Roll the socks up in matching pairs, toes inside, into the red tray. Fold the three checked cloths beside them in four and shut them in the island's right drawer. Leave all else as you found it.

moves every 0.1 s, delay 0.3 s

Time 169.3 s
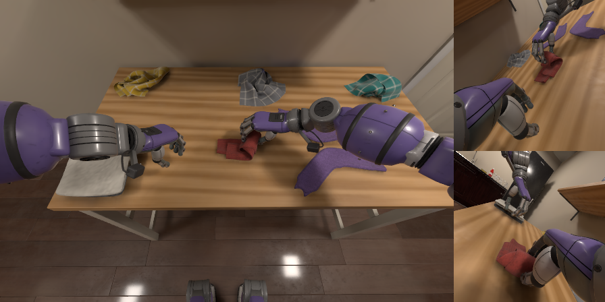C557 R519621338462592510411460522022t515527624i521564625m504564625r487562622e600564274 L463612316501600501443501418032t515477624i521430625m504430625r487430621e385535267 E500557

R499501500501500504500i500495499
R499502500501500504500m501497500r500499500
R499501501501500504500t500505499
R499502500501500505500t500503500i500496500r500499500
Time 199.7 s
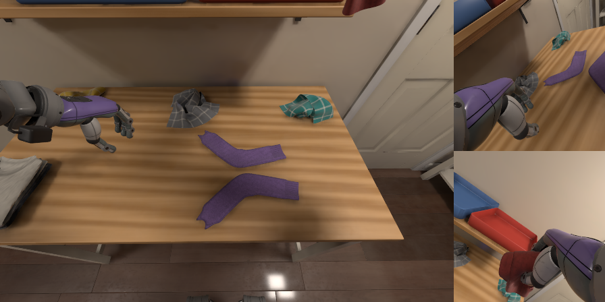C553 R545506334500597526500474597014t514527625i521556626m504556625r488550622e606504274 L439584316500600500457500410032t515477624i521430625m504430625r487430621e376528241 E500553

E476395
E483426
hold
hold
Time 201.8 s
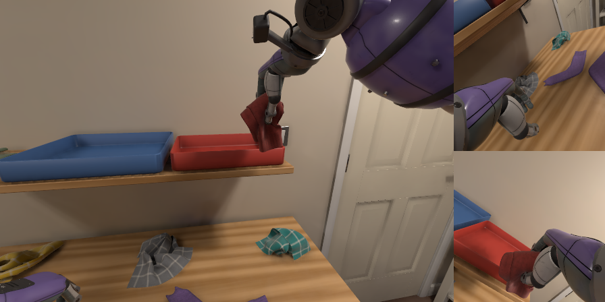C517 R521511357495594533486466593014t514527625i521556626m504556625r488550622e586514292 L427597302500600500471500404032t515477624i521430625m504430625r487430621e375541219 E491517

R496501532
R495501531502500500500
R495500530
R495501531502500500500
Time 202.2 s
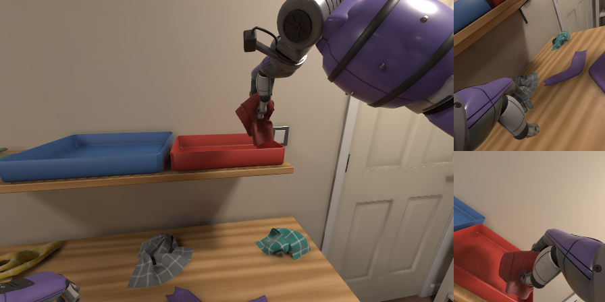C517 R519511370495594535486465593014t514527625i521556626m504556625r488550622e579514296 L427597302500600500471500404032t515477624i521430625m504430625r487430621e375541219 E491517

R495501531502500500500e480498506
R495501532e477496505
R496500532502500501500
R496502529502500501500
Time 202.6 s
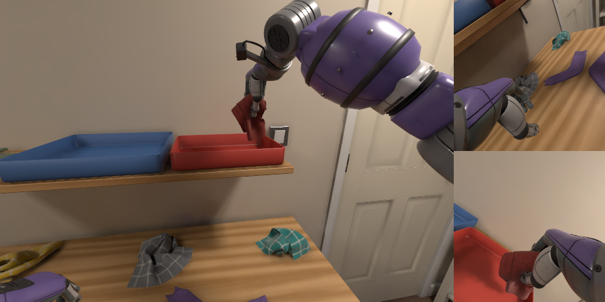C517 R517511383495593536486463592014t514527625i521556626m504556625r488550622e571514299 L427597302500600500471500404032t515477624i521430625m504430625r487430621e375541219 E491517

R497504521
R498509513
R499512510501501500500
R498512509
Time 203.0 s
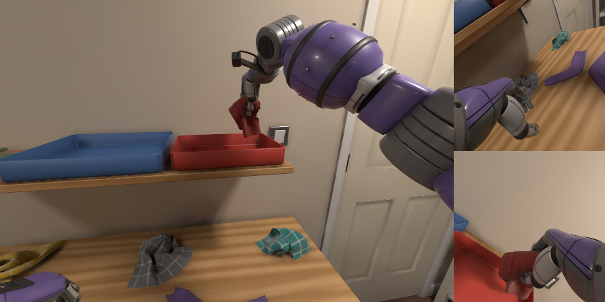C517 R515512395494593537486462591014t514527625i521556626m504556625r488550622e561513301 L427597302500600500471500404032t515477624i521430625m504430625r487430621e376541219 E491517

R498513509501500500500
R498512509
R499512509
R499512508
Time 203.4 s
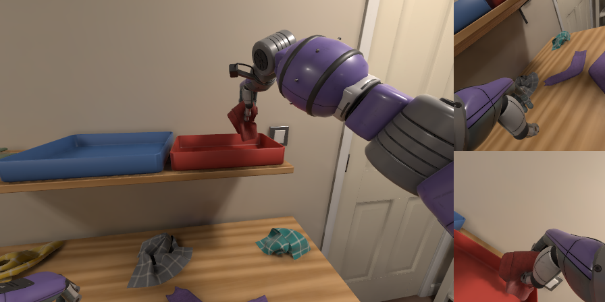C517 R514517399494592538487461591014t514527625i521556626m504556625r488550622e559516302 L427597302500600500471500404032t515477624i521430625m504430625r487430621e376541219 E491517

R499508505
hold
hold
hold
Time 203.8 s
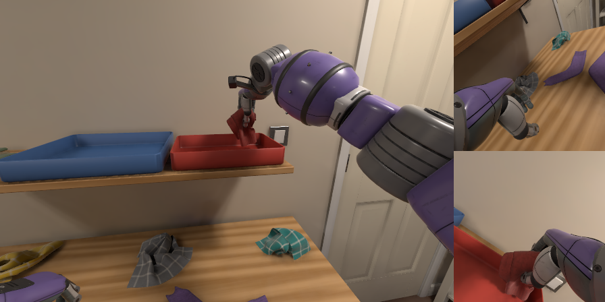C517 R514522402494592539486461591014t514527625i521556626m504556625r488550622e557518303 L427597302500600500471500404032t515477624i521430625m504430625r487430621e375541219 E491517

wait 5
R500503499
R500507498499500500500
R501509497
R501509497499500500500
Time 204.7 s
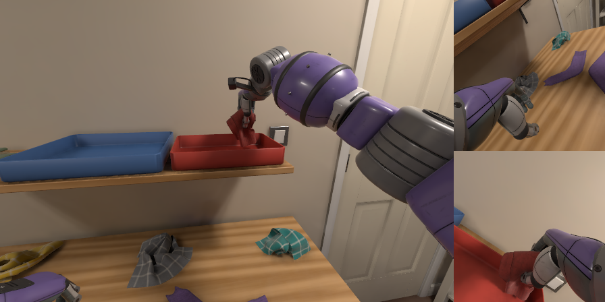C517 R514522402494592539487461591014t514527625i521556626m504556625r488550622e558519303 L427597302500600500471500404032t515477624i521430625m504430625r487430621e376541219 E491517

R501509497
R500508496499500500500
R500507495498500500500
R501506494
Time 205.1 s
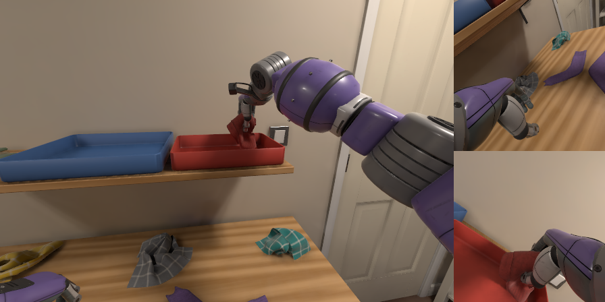C517 R514526400494592538486462591014t514527625i521556626m504556625r488550622e561521304 L427597302500600500471500404032t515477624i521430625m504430625r487430621e375541219 E491517

R502506493498500500500
R501506493
R501505493498500499500
R501505493
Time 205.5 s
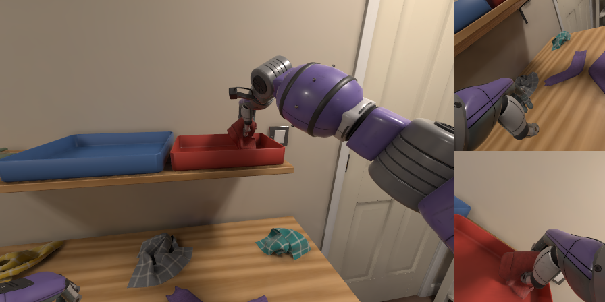C517 R515529398494593536486464592014t514527625i521556626m504556625r488550622e564522304 L427597302501600500471500404032t515477624i521430625m504430625r487430621e375541219 E491517

R501505493498500500500
R501506493498500500500e508500499
R501505493498500500500e507499498
R501505493
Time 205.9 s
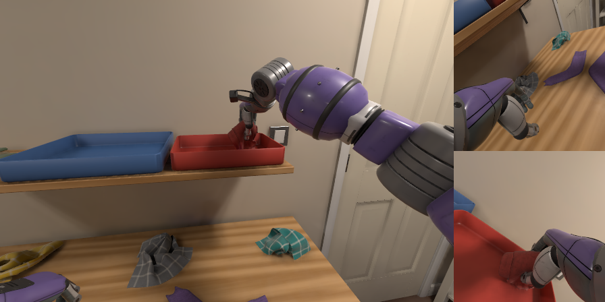C517 R515531395495594534486466593014t514527625i521556626m504556625r488550622e566523303 L427597302501600500471500404032t515477624i521430625m504430625r487430621e376541219 E491517

R501506493498500500500
R502506493498500500500
R501505492497500500500
R501505493497500499500
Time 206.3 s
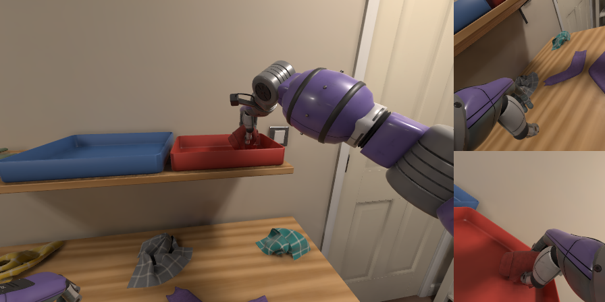C517 R516534392495595532486468594014t514527625i521556626m504556625r488550622e569524303 L427597302500600500471500404032t515477624i521430625m504430625r487430621e376541219 E491517

R501505493496500499500
R501505493496500499500
R501505492496500500500
R501505492496500500500
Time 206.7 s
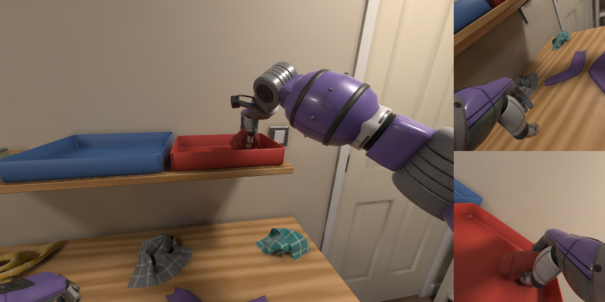C517 R516536389496596527486472595014t514527625i521556626m504556625r488550622e571525302 L427597302500600500471500404032t515477624i521430625m504430625r487430621e375541219 E491517

R501505493496500499500
R501505494497500499500
R500503496
R500502498499500500500
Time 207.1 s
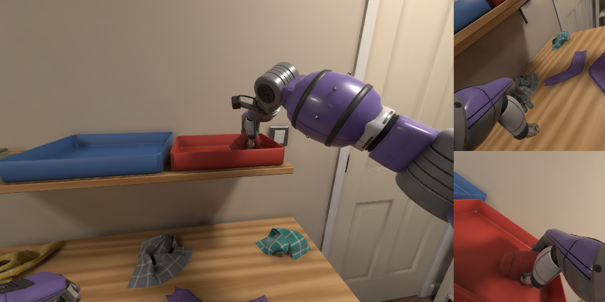C517 R517538385497597522486478596014t514527625i521556626m504556625r488549622e572525302 L427597302500600500471500404032t515477624i521430625m504430625r487430621e375541219 E491517

hold
R500500500
R500500501499500500500
R500500503495500499500
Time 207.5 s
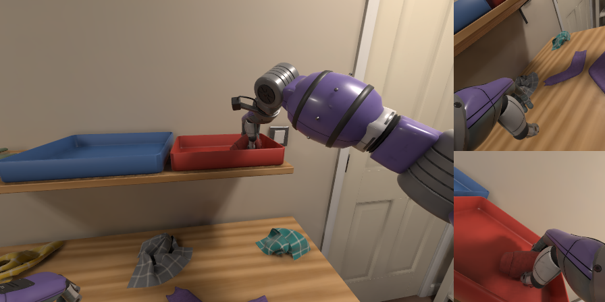C517 R517539384497598520486479597014t514527625i521556626m504556625r488549621e572525302 L427597302500600500471500404032t515477624i521430625m504430625r487430621e375541219 E491517

R499501505491500498500
R498502505489500498500
R499502505488500498500
R499501506488500498500
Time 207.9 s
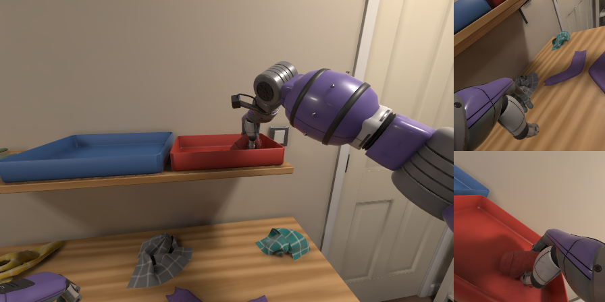C517 R517539385498599514485486598014t514527625i521556626m504556625r488549621e568524303 L427597302500600500471500404032t515477624i521430625m504430625r487430621e375541219 E491517

R499501506490500499500
R499502503494501499500
hold
hold
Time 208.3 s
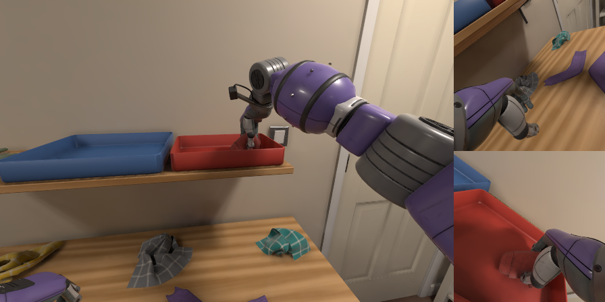C517 R516540387500600497485503599014t514527625i521556626m504556625r488549621e554520304 L427597302500600500471500404032t515477624i521430625m504430625r487430621e375541219 E491517

R501500501500500500500
R500500501
hold
hold
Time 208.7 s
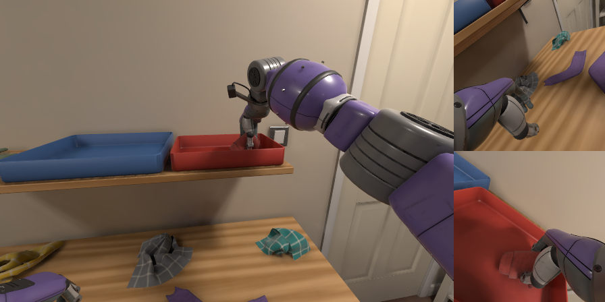C517 R516540387501600495486505599014t515527625i521556626m504556625r488549621e552519304 L427597302500600500471500404032t515477624i521430625m504430625r487430621e375541219 E491517

R501500499501500500500m500499500
R501500499502500500500t500498500i500506501m499507501r499509502
R501499500503500501500t500488500i500520501m499518501r499522502
R500499502503500501500t500481500i500527500m500527500r500531501
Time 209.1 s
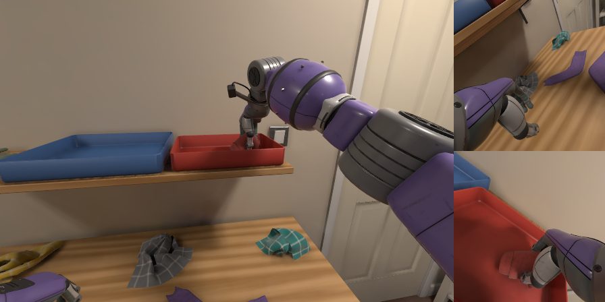C517 R516540387501600495486505599014t515527625i521556626m504556625r488549621e552519304 L427597302500600500471500404032t515477624i521430625m504430625r487430621e376541219 E491517

R500499503503500501500t500483499i500520499m500520499r501522499
R499499503503500500500t500491500i500513499m500513499
R499498503503500500500r500509498
Rt501500500
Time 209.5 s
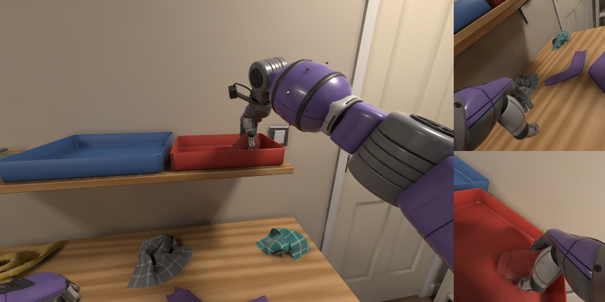C517 R516540387500600500486500599057t515509625i521581626m504581626r488579623e556520304 L427597302500600500471500404032t515477624i521430625m504430625r487430621e375541219 E491517

R500499503502500501500
R500499503503500501500r500501500
R500498503503500501500
R499498502503500500500
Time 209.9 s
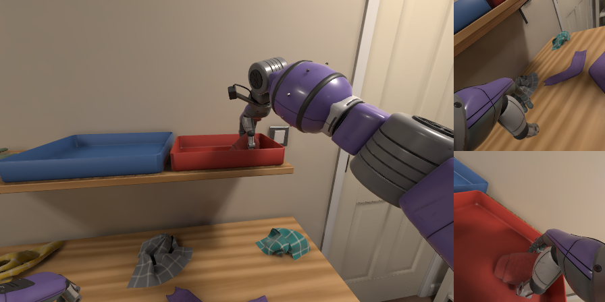C517 R516539389499600503486497599065t515507625i521587626m504586625r488588621e556520304 L427597302500600500471500404032t515477624i521430625m504430625r487430621e375541219 E491517

R499498503503500500500
R499499503503500500500
R500499503503500501500
R500498502503500501500
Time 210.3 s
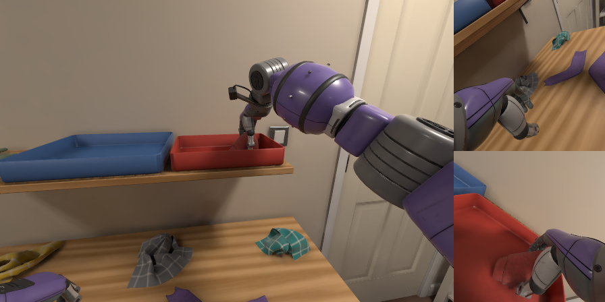C517 R516538390499600508486492599065t515507625i521587626m504587625r488588621e558521304 L427597302500600500471500404032t515477624i521430625m504430625r487430621e375541219 E491517

R500498501503500500500
R500498501503500500500
hold
R500500500
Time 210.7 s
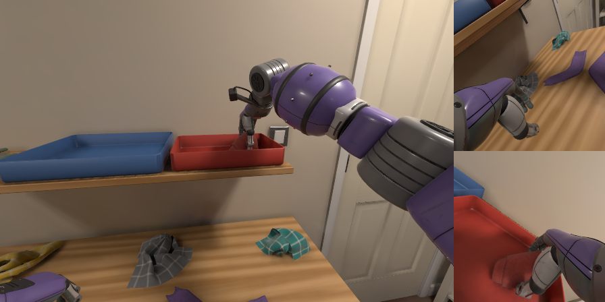C517 R516537391498599512486488598065t515507625i521587626m504587625r488588621e559521304 L427597302500600500471500404032t515477624i521430625m504430625r487430621e375541219 E491517

hold
hold
hold
R500496499
R500492498
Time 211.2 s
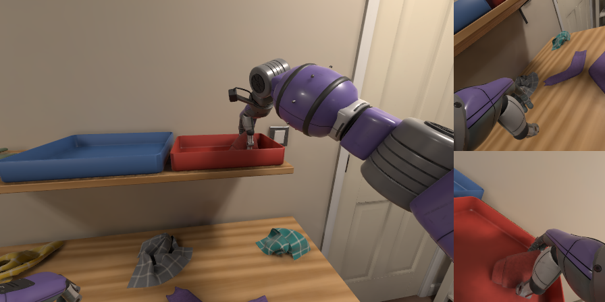C517 R516537391498599513486486598065t515507625i521587626m504587625r488588621e560522304 L427597302500600500471500404032t515477624i521430625m504430625r487430621e376541219 E491517

R500489497
R500490498e499492497
R500490498
R501489498
R503486497
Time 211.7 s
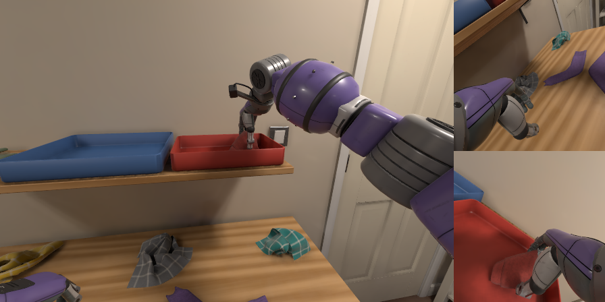C517 R516534390498599513486486598065t515507625i521587626m504587625r488588621e560520304 L427597302500600500471500404032t515477624i521430625m504430625r487430621e375541219 E491517

R504480496
R504478495
R505478495
R505478495
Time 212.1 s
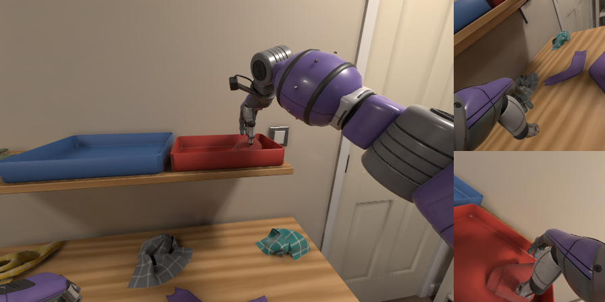C517 R517529389498599513486486598065t515507625i521587626m504587625r488588621e559516303 L427598303500600500471500404032t515477624i521430625m504430625r487430621e375541219 E491517

R504479495
R502487497
R501495498
hold
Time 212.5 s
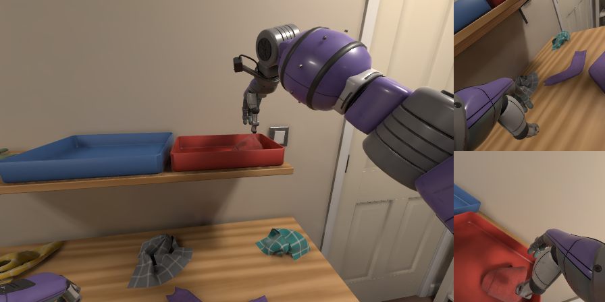C517 R518520387498599513486486598065t515507625i521587626m504587625r488588621e556512301 L427597303500600500471500404032t515477624i521430625m504430625r487430621e375541219 E491517

hold
hold
R507500483t500502500i500499500m500497500r500497500
R514501464t500505500i500494500m500495500r500495500e550506493
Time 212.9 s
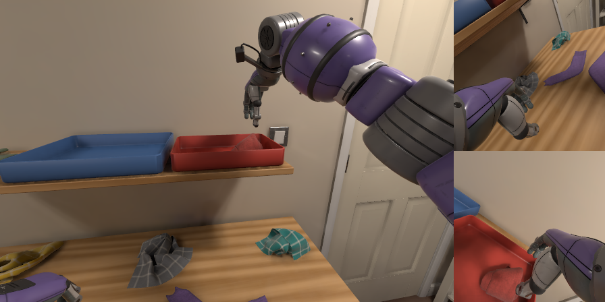C517 R519518387498599513486486598065t515507625i521587626m504587625r488588621e556511301 L427597303500600500471500404032t515477624i521430625m504430625r487430621e375541219 E491517

R520501455i500491500m500495500r500495500
R519501453t500504500i500497500m500495500r500495500
R517500454t499504500i500496500m500496500r500495500
R517502455t499504500
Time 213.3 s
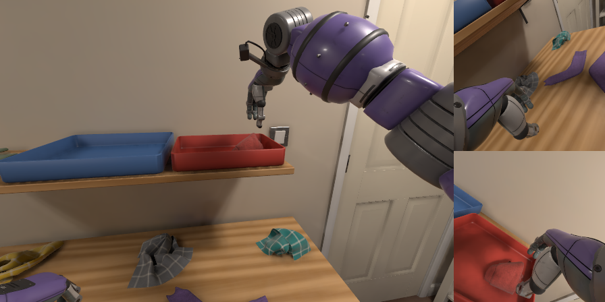C517 R523517377498599514486486598058t516510625i521583626m504583626r488584621e572513298 L427597302501600500471500404032t515477624i521430625m504430625r487430621e376541219 E491517

R518501455t500502500e534503482
R518500455t501507499i500495499m500497499
R518500454t500501500i500500499m500499500
R516501458i500501500
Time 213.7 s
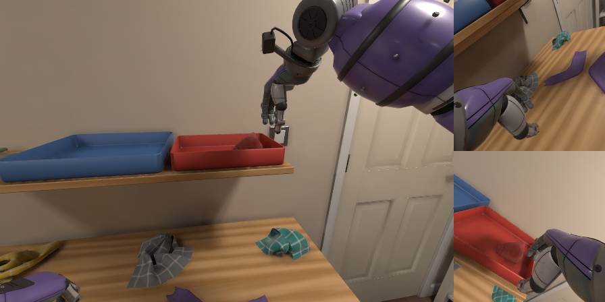C517 R530518358498599514486485598049t515515625i521578626m504578626r488578621e588515291 L427597302501600500471500404032t515477624i521430625m504430625r487430621e376541219 E491517

R510501473
R504500489
hold
hold
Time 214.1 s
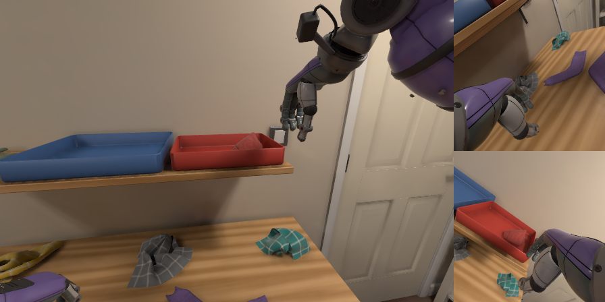C517 R537518341498599514486485598046t515517624i521577625m504577625r488578621e598517285 L427597302501600500471500404032t515477624i521430625m504430625r487430621e375541219 E491517

E500502
E501518
E503547
E505582
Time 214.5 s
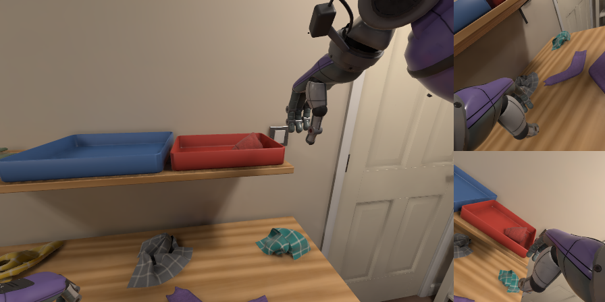C517 R537518340498599514486486598046t515516625i521578626m504577626r488578621e598517285 L427597302501600500471500404032t515477624i521430625m504430625r487430621e376541219 E491517

E507612
E508628
E508627
E507606
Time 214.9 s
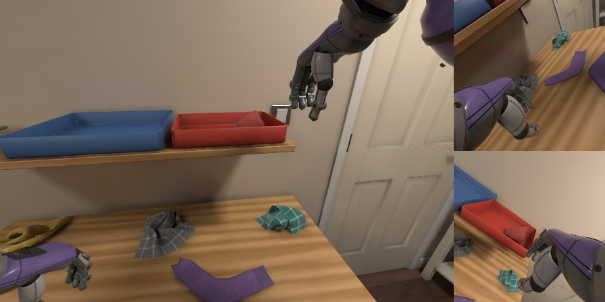C529 R538513340498599513487486598046t515516625i521578626m504577626r488578621e599512284 L428592304500600500470500405032t515477624i521430625m504430625r487430621e375536221 E492529

E505571
hold
hold
hold
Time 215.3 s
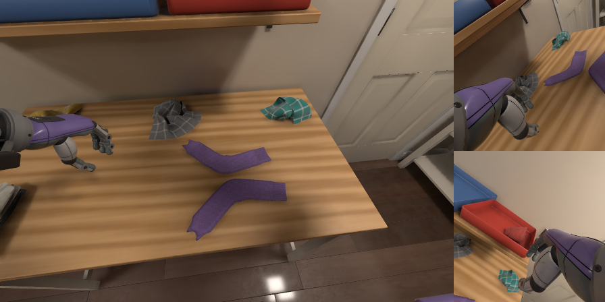C558 R542503344499599514490486599046t515516625i521578626m504577626r488578621e601502286 L431582311500600500467500406032t515477624i521430625m504430625r487430621e375526230 E494558

hold
hold
hold
R491520496498496500500t500499500i500501500m500501500r500501500 L502505495501505499500t500499500m500501500
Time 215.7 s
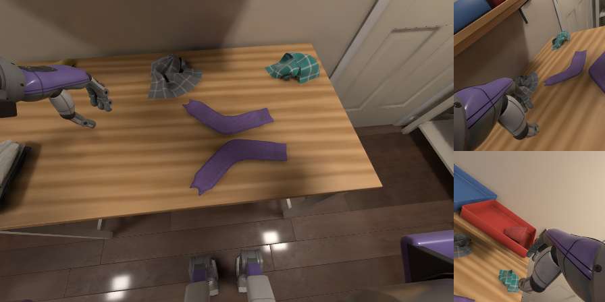C563 R543502345499599514491486599046t515516625i521578626m504577626r488578621e601501287 L431581313500600500466500406032t515477624i521430625m504430625r487430621e375525232 E494563

R481540493496492499500t500495500i500505500m500505500r500505500 L505509489502511499500t500498500r500501500
R477550491495491499500e506519502 L506512486503514499500t501493499i500503500m500502500
R477549491496491499500e504516502 L506512486503514499500t500499500i500500501m501500500
R477550491495491499500e501516504 L506512486502513498500t500496500i500503500m500502500
R476550491495491499500 L506512486502513498500t499503501i500501500m500499500
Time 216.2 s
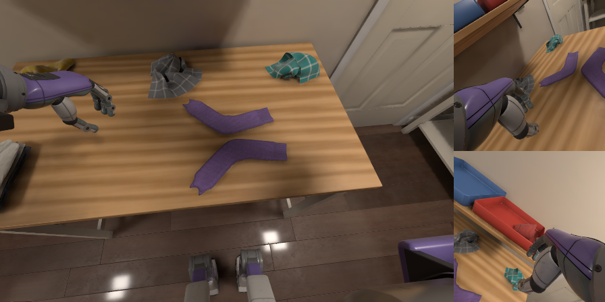C563 R537515342499600509482491598054t515513625i521582626m504581626r488582621e602506288 L433584309502600502454503411028t515474624i521430625m504431625r487430621e375526229 E494563

R476550491495491499500 L505512487502514498500i500500499
R477547492496491500500 L505510488503513499500t500503500i500499500m500499500
R476545498497490500500 L503507492502508499500
R474541504499490500500 L502503497
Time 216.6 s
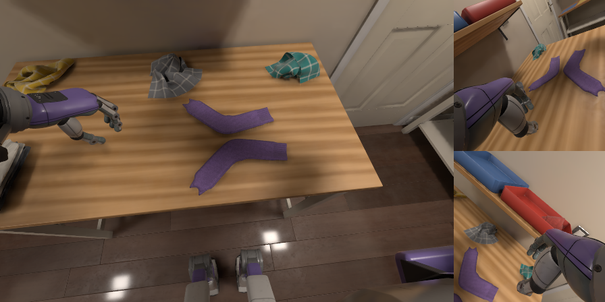C563 R527535338500600503469497595056t515512624i521582626m504582625r488583621e602513290 L435588304505600506438507422027t515474624i521432625m504431625r487431621e375527224 E494563

R471540507500489500500e486515513
R471539508500489501500
R472540508500489501500
R472540507501489501500
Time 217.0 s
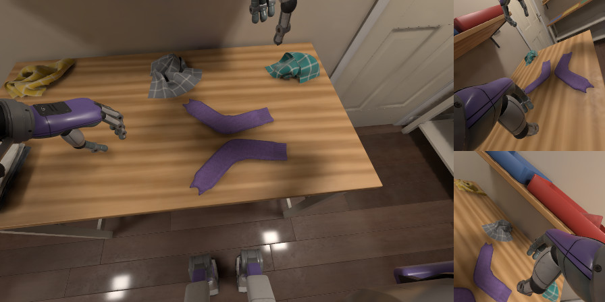C563 R516553339500600500456500590056t515511624i521582626m504582625r488583621e598521295 L436590302506600507433509427029t515475624i521431625m504431625r487431621e375528223 E494563

R472539508501489501500
R472538508501490501500
R472539508501490500500e480518510
R472540508501489500500e480518509
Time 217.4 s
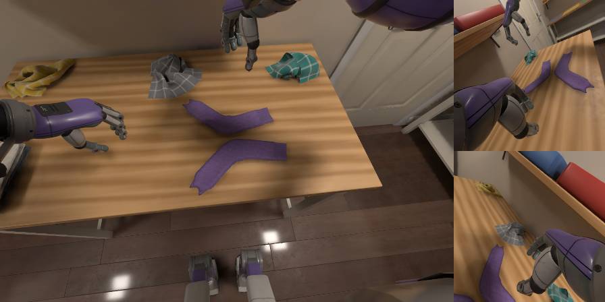C563 R504570342499600500442500581056t515511624i521582626m504582625r488583621e591529300 L436590302506600507433509427029t515475624i521431625m504431625r487431621e375528223 E494563

R472540508501489501500e479519508
R472540508500489501500
R472539508501489501500
R474537507501490500500
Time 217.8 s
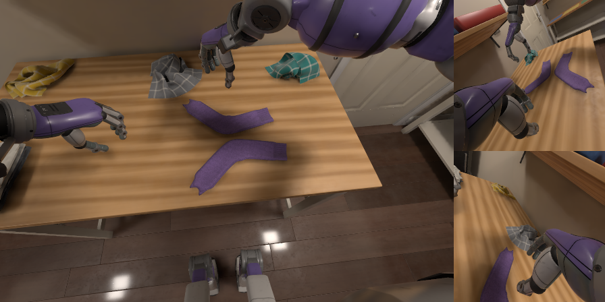C563 R492586345499600501430499572056t515511624i521582626m504582625r488583621e582537304 L436590302506600507433509427029t515475624i521431625m504431625r487431621e375528223 E494563

R480535506
R486531505
R491529505
R492528505e487512499
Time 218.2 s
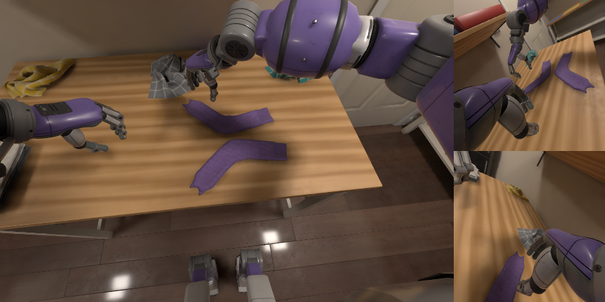C563 R482602348499600501421499562056t515511624i521582626m504582625r488583621e571545306 L436590302506600507433509427029t515475624i521431625m504431625r487431621e375528223 E494563

R491529505e486512499
R491526505e487512499
R494522502
R498513501
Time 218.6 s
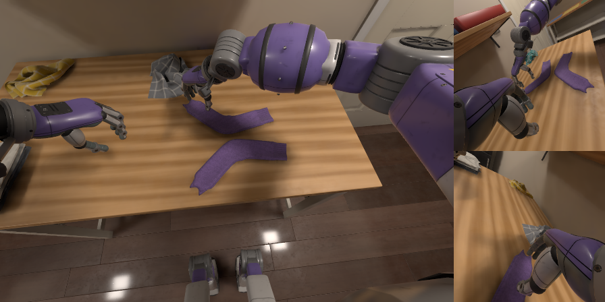C563 R478614350499600501421499562056t515511624i521582626m504582625r488583621e565551306 L436590302506600507433509427029t515475624i521431625m504431625r487431621e375528223 E494563

R501510500
R501509500
R500505500
hold
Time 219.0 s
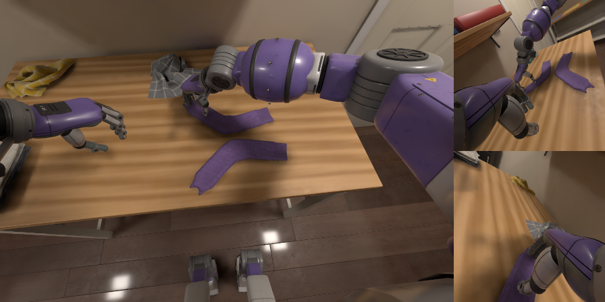C563 R476621350499600501421499562056t515511624i521582626m504582625r488583621e562555305 L436590302506600507433509427029t515475624i521431625m504431625r487431621e375528223 E494563

hold
L500500500
Rt500506500i500495500m500495500r500495500
R500502500
Rt500506500i500495500m500495500r500495500
Rt500505500i500495500m500495500r500495500
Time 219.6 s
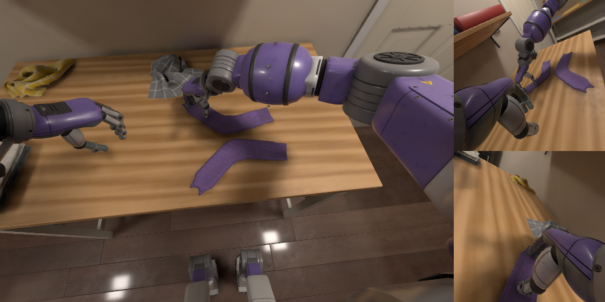C563 R476622350499600501421499562055t515511624i521581626m504581625r488582621e562555305 L436590302506600507433509427029t515475624i521431625m504431625r487431621e375528223 E494563

Ri500494500m500495500r500495500
Rt500504500i500494500m500495500r500495500
Rt501505500i500494500m500495500r500495500
Ri500494500m500495500r500495500
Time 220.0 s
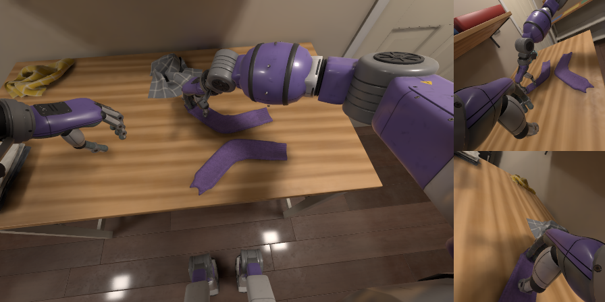C563 R476622350499600501421499562044t514516625i521574626m504574625r488575621e562555305 L436590302506600507433509427029t515475624i521431625m504431625r487431621e375528223 E494563

Rt500505500i500494500m500495500r500495500
Rt500506500i500494500m500495500r500495500
Rt500506500i500494500m500495500r500495500
Rt500506500i500494500m500495500r500495500
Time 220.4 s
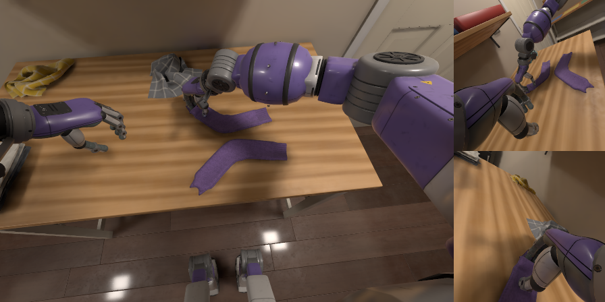C563 R476622350499600501421499562034t515518625i521567626m504568625r488568621e562555305 L436590302506600507433509427029t515475624i521431625m504431625r487431621e375528223 E494563

Rt501507500i500493500m500495500r500495500
Rt501507500i500493500m500495500r500495500
Rt501507500i500493500m500495500r500495500
Rt500507499i500493499m500494499r500495500
